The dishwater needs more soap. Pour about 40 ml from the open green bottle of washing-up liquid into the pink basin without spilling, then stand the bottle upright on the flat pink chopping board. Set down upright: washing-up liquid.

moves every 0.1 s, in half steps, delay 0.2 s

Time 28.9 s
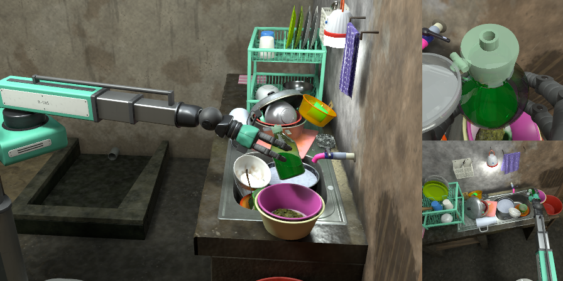C526 R552675578589536473492454411068t518457647i518541646m482540646r482458646e473653603

R520500601522522493500
R525500600521522491500
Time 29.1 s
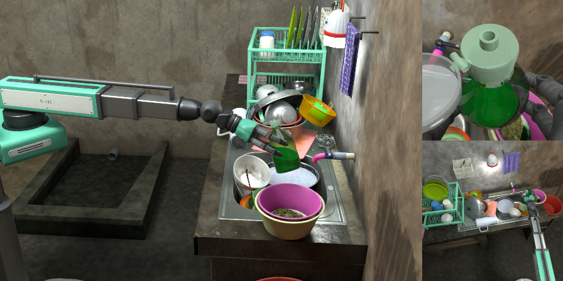C526 R551675589587537468482463409068t518457647i518541646m482541646r482458646e473653615

R530502601519522492500
R535502600518522494500
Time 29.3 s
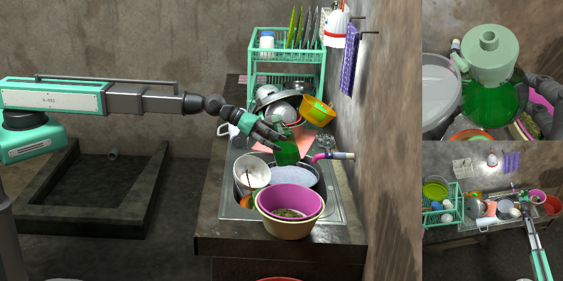C526 R554675600586537464474471408068t518457647i518541646m482541646r482458646e476653627

R537502596515520493500
R538502597515520493500
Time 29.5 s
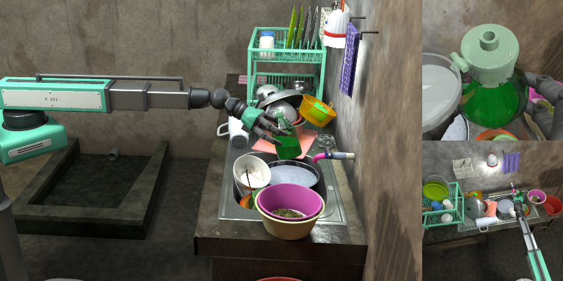C526 R557676612583537459465479409068t518457646i518541646m482541646r482458646e481653639

R538504597514518495500
R539506596512518496500
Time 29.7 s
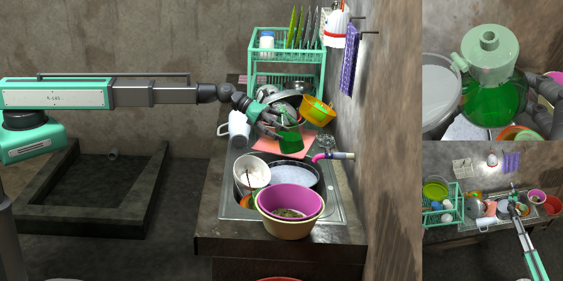C526 R561676622581538455457485411068t518457646i518541646m482541646r482458646e486653650

R541512592513518500500
R544522590515516503500
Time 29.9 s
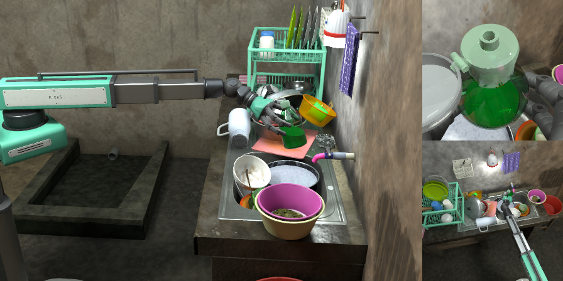C526 R565677633578539451450491414068t518457646i518541646m482541646r482458646e492653662

R544534582519514511500
R542548576522514518500
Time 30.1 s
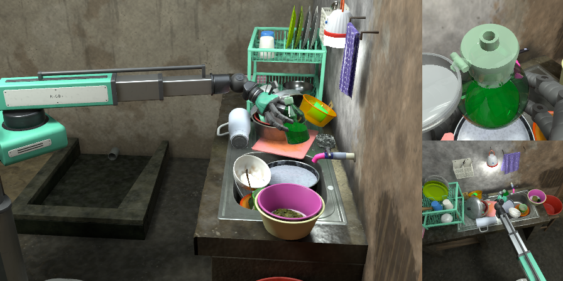C526 R569678644574541447444495417068t518457646i518541646m482541646r482458646e499653673

R534554570523510523500
R523554566524506524500
